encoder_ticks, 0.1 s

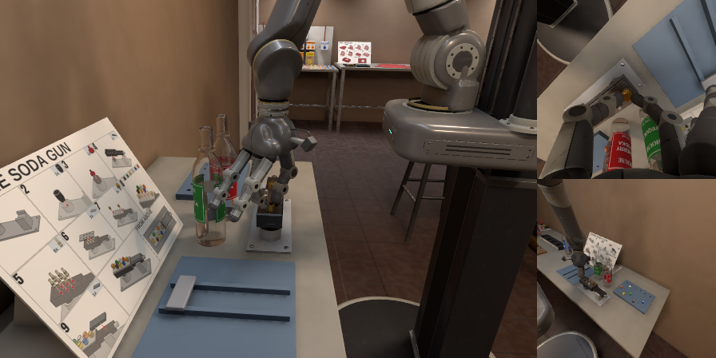R joints -15 25 16 130 -23 31 -19, 407 199 122, 0 0 -100, 58 82 0, 11, tips 0 -17 175, 30 125 157, 0 18 179, -30 125 157. Torso joints 761. Base. Camera 298 879 451, 15 -91 -39, -98 -17 2
1879,2329,2235,3531,1786,2398,1830,11,0,-17,175,30,125,157,0,18,179,-30,125,157,761,0,0,2048

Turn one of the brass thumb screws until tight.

1872,2315,2227,3531,1802,2411,1867,6,0,-17,176,30,125,156,0,13,179,-30,125,156,761,0,0,2048
